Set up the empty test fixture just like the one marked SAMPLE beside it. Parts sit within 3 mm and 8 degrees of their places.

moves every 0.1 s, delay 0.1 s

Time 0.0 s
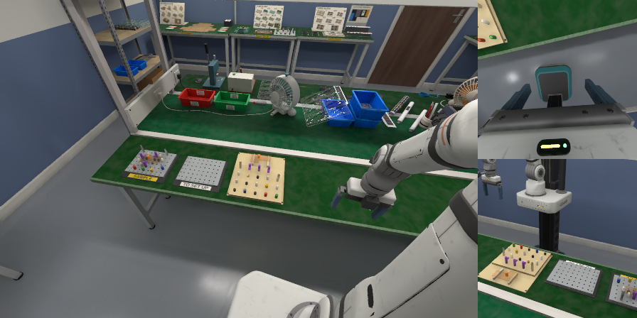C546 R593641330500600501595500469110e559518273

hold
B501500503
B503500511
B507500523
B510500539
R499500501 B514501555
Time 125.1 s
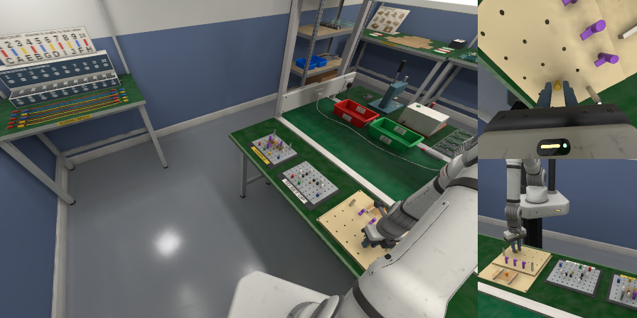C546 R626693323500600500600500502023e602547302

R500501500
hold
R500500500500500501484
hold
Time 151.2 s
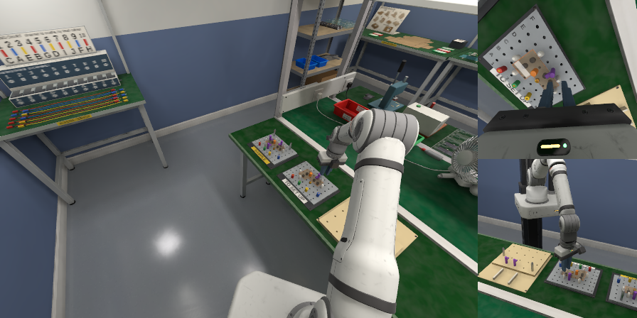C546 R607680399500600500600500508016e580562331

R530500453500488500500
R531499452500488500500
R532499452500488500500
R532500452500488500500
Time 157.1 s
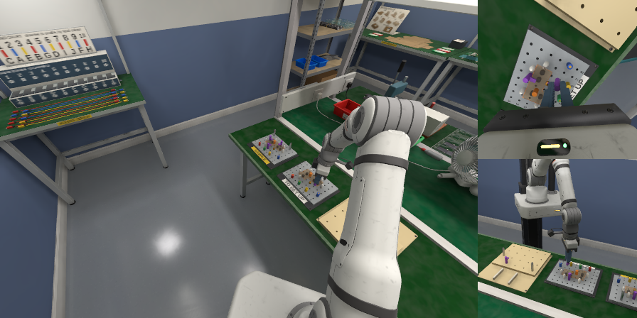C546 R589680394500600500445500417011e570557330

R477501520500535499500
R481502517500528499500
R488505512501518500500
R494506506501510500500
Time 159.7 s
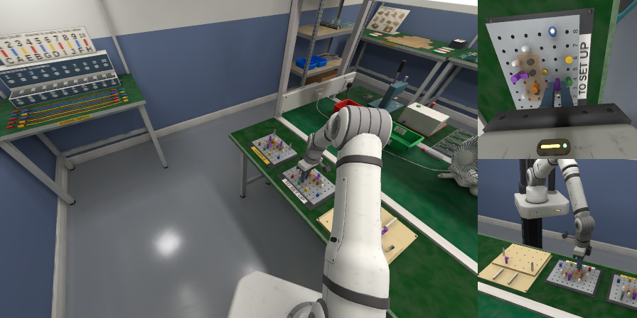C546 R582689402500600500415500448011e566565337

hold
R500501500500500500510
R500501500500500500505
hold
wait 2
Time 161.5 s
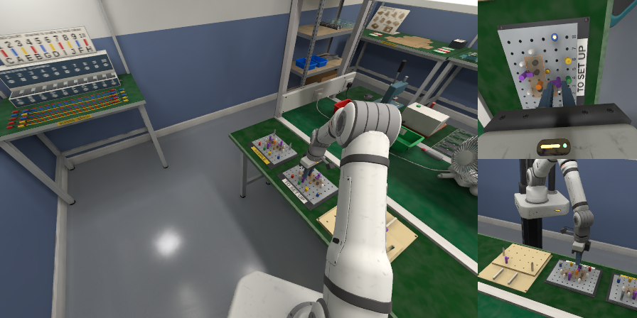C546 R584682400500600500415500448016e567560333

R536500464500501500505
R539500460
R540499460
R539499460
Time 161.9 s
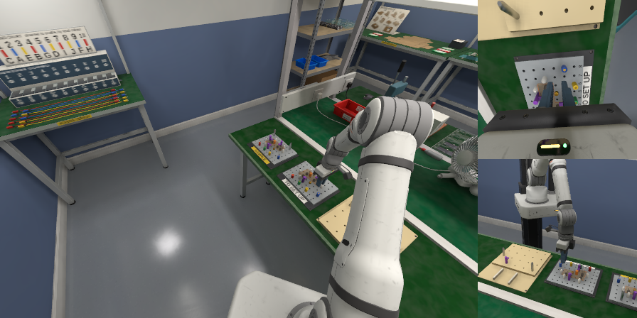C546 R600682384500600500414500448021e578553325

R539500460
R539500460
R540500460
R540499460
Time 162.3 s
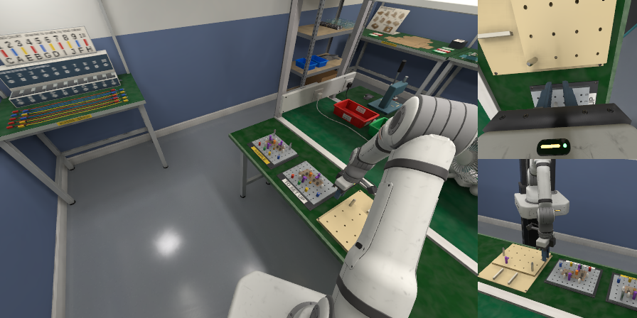C546 R615682368500600500414500448021e587550317

R539500460
R539500460
R540500461
R539500461
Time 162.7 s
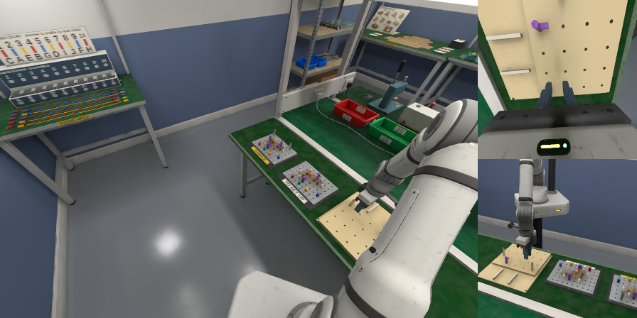C546 R632682352500600500414500448021e597549309

R536500463
R530501469
R523503477500500500500
R513505487
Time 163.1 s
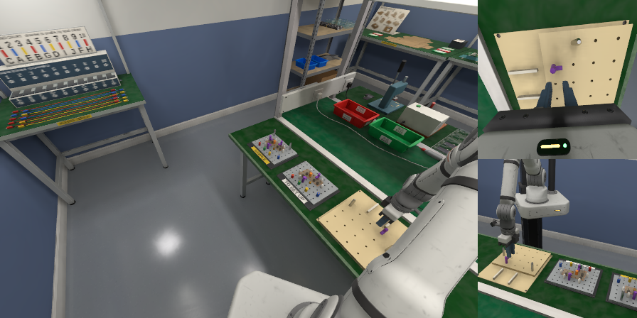C546 R645682338500600500414500448021e604549302

R506505494
R501504498
R500503499
hold
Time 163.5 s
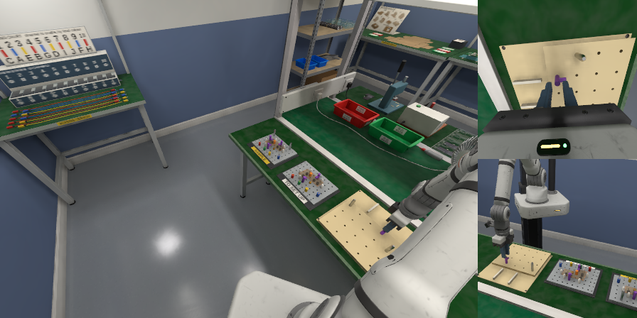C546 R648684335500600500414500448021e606550301

hold
hold
R501502500
R501505500
R501508500
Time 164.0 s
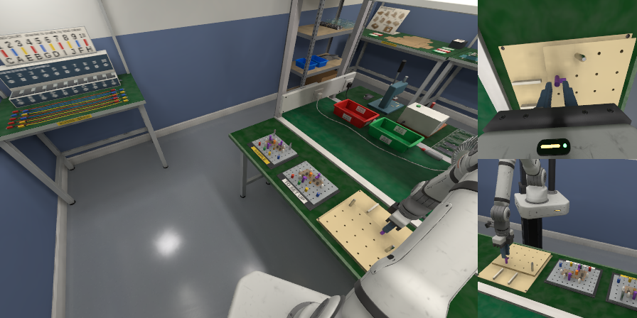C546 R648685335500600500414500448021e606551302

R500509500
R500508500
R500506500
R500503500
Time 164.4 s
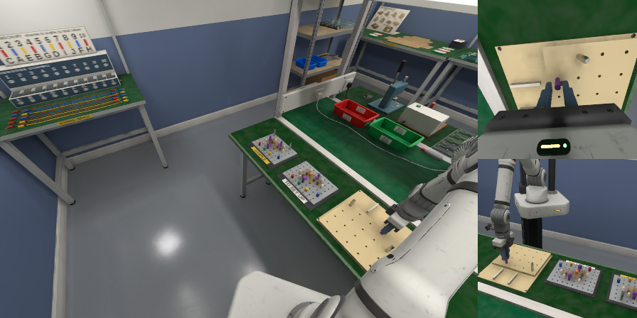C546 R648688335500600500414500448021e608553303

hold
hold
R500500500500500500479
hold
hold
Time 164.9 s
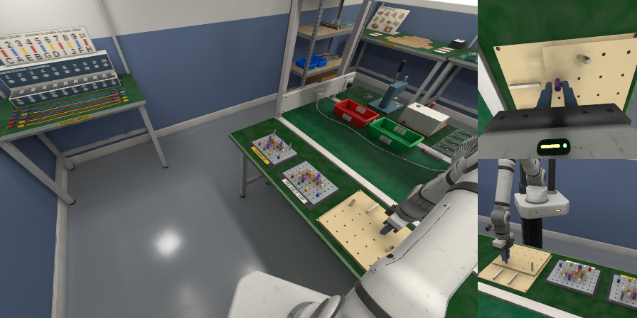C546 R648689335500600500414500448018e608553303

hold
hold
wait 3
R500496500
R500493500
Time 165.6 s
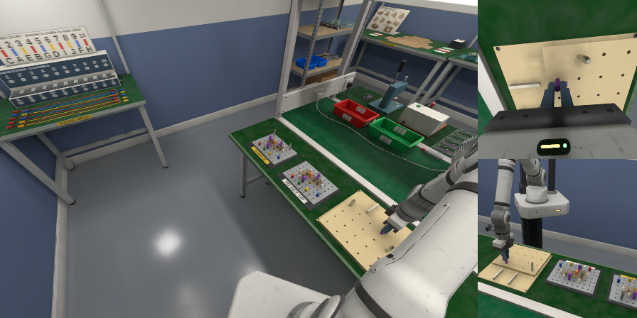C546 R648689336500600500414500448011e608553303

R499487500
R498483501500499500500
R495478506500497500500
R490476513500493500500
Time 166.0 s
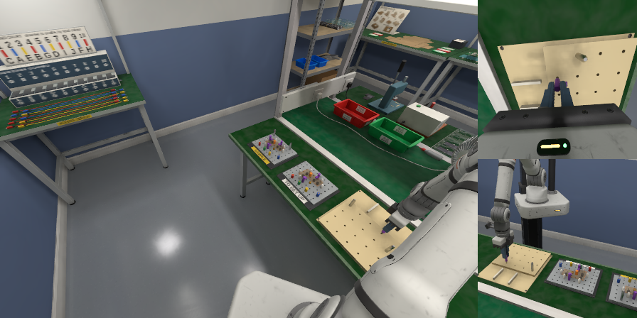C546 R647683336500600500415501448011e605549301

R483475524500487500500
R476477534500482500500
R471481540500479501500
R468486542500477501500
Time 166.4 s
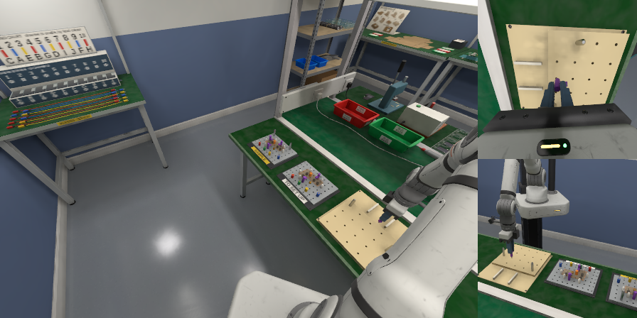C546 R640674346501600500426501432011e596545304

R468491544500476500500
R468496544500476500500
R468499544500477501500
R468500544500477501500
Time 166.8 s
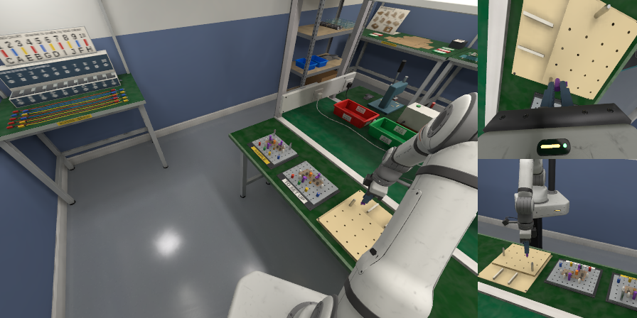C546 R629671362501600500449500414011e590545310

R467500543500477500500
R467500543501476500500
R468500543501476500500
R469499544501477501500
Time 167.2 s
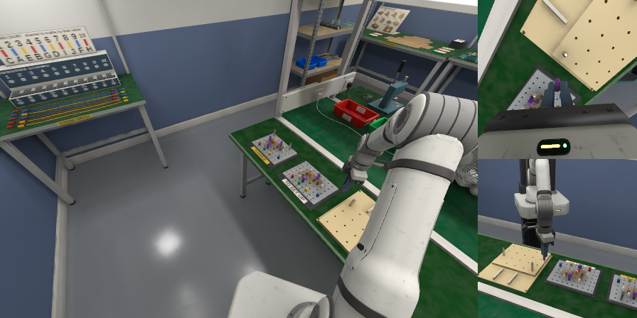C546 R614671382500600500484500401011e581551321

R468500544500477501500
R468500544500477500500
R468500544500477500500
R468500543501477500500
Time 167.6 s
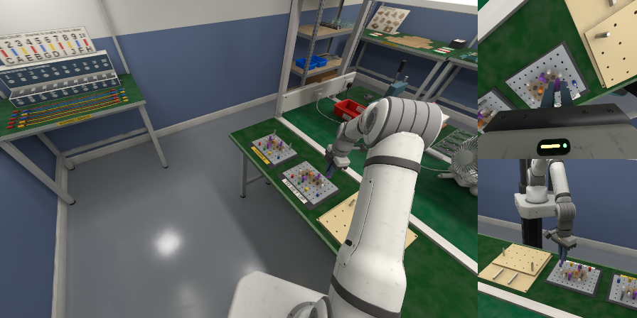C546 R601671399500600499516499401011e574558330

R470501541501477501500
R472503538501479500500
R478507530500484500500
R485512520500489500500
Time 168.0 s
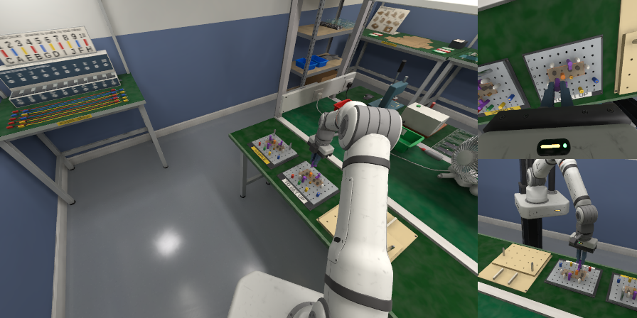C546 R589672415500600500545500411011e568568338

R493516510
R497518504
R499519500
R500518500
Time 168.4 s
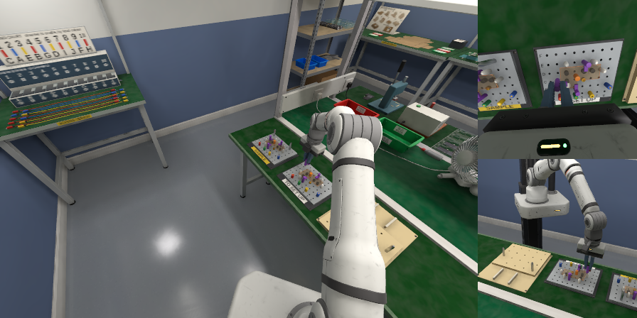C546 R586678419500600500551500414011e567574341

R500516499
R500512500
R500507500
R500504500
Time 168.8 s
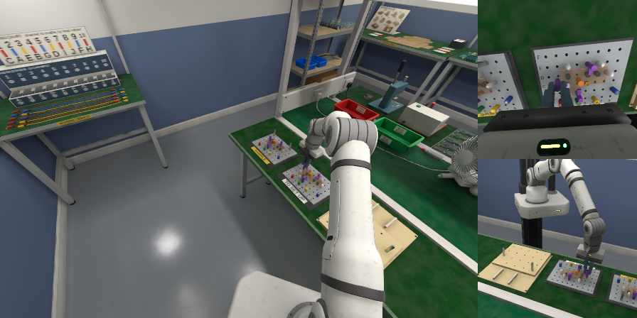C546 R586684419500600500551500414011e568577343

R500502500500499500500
hold
hold
hold
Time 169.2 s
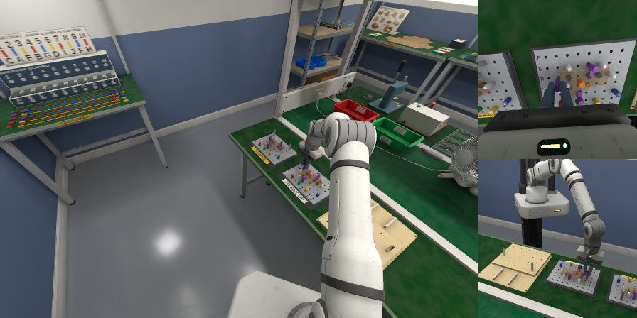C546 R586685420500600500552500414011e568577343

R501500499
hold
R502500498
R501500499
R501501499
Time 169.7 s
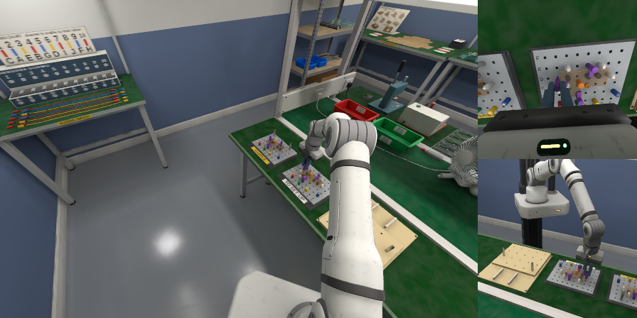C546 R587685419500600500552500414011e568577343

R500502500
R500503500
R500504500
R500504500
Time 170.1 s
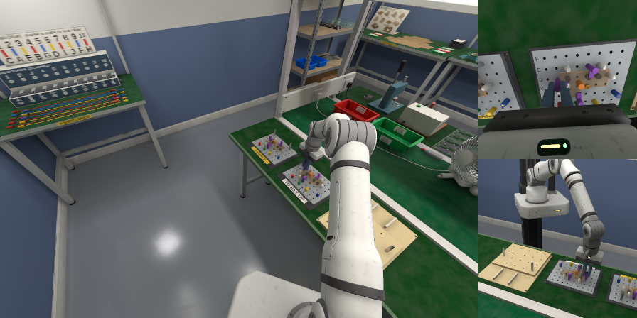C546 R587686419500600500552500414011e568578343

R500505499
R500505499
R500505499
R500503500
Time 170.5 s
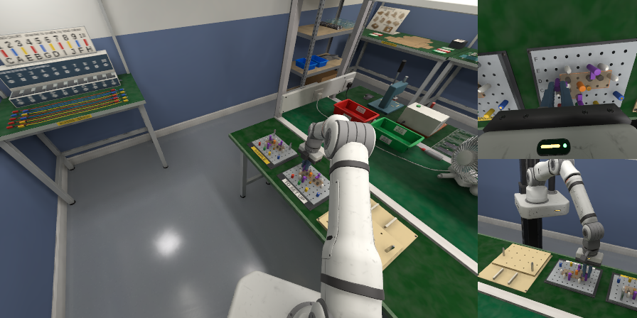C546 R587689419500600500552500414011e568579343

R500502500
hold
hold
R500500500500500500510
R500500500500500500505
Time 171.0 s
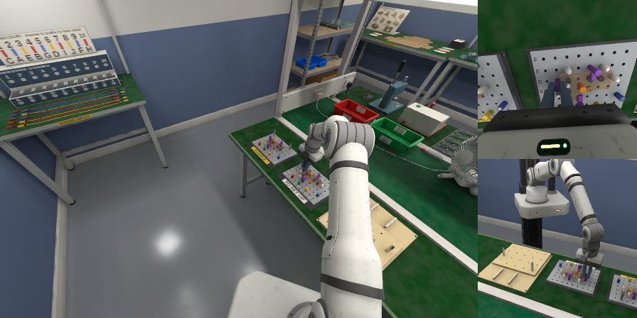C546 R587689419500600500552500414011e568579343

hold
hold
hold
hold
R500497500
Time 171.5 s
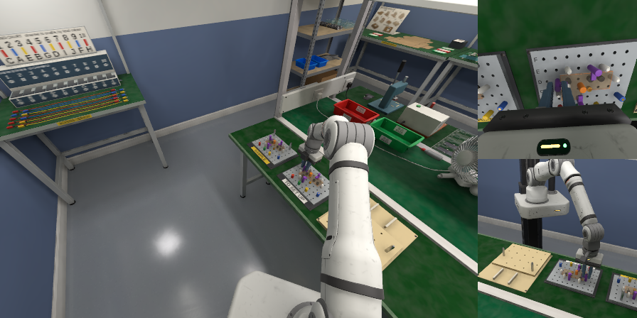C546 R587689419500600500552500414016e568580343

R500493500
R500488499
R500484499
R500482500
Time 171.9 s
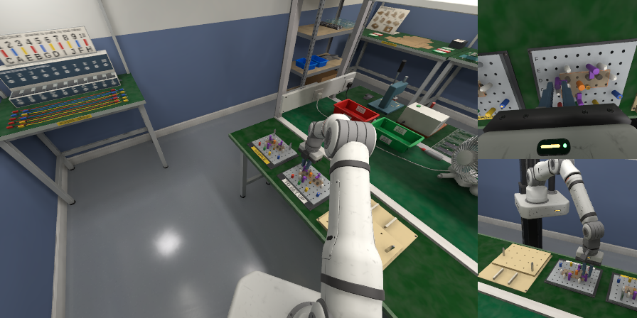C546 R587685419500600500552500414016e568577342

R501482499
R505486493
R511489486
R520495475
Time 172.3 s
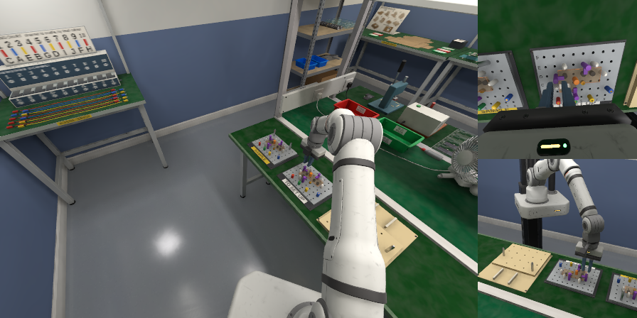C546 R589679416500600500552500414016e569572340

R528498467500500500505
R533500459
R535499456
R536499455
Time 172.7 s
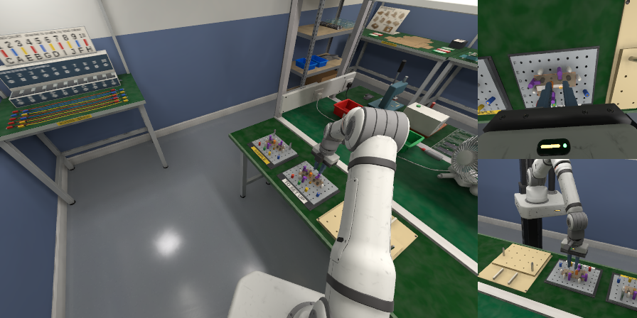C546 R601679401500600500552500414021e576563333

R536499455
R536500455
R535500456
R535500457
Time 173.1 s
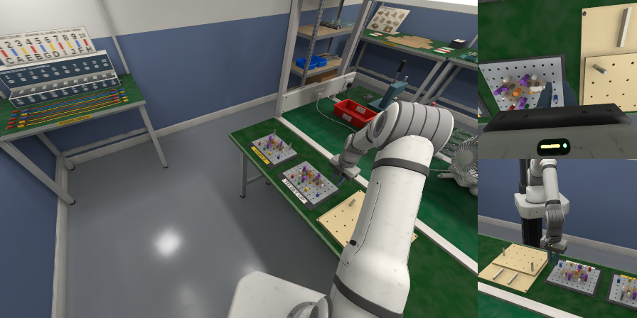C546 R615679383500600500552500414021e584556324

R533500459500500500500
R528501465
R521503474
R512504485
